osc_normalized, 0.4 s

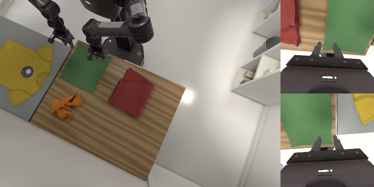R 374 -125 992, 14 0 -99, 0 -100 0, 41. L 373 114 993, 14 0 -99, 0 -100 0, 41. Base. Camera 660 532 2011, -18 -8 -98, -42 91 0

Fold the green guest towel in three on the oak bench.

[0.000, 0.000, 0.000, 0.000, 0.000, 0.000, 0.26, 0.000, 0.000, 0.000, 0.000, 0.000, 0.000, 0.26, 0.038, -0.129, 0.050]
